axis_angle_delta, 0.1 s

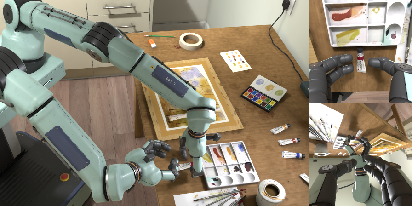R 749 83 184, 15 85 -50, -95 27 17, 19, tips 0 -22 176, 15 20 178, -15 20 178. L 780 211 18, 0 0 -100, 68 -73 0, 37, tips 0 31 158, 15 -28 160, -15 -28 160. Camera 1010 -501 1077, -33 61 -72, 85 52 4

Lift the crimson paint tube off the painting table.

right gripper: 2.0; thumb: 0.0 0.0 0.0; index: 0.0 0.0 0.0; middle: 0.0 0.0 0.0
left position: 0.0 0.0 -0.6; rotation: -0.06 -0.95 -0.30 0.1; gripper: 3.7; thumb: 0.0 0.0 0.0; index: 0.0 0.0 0.0; middle: 0.0 0.0 0.0
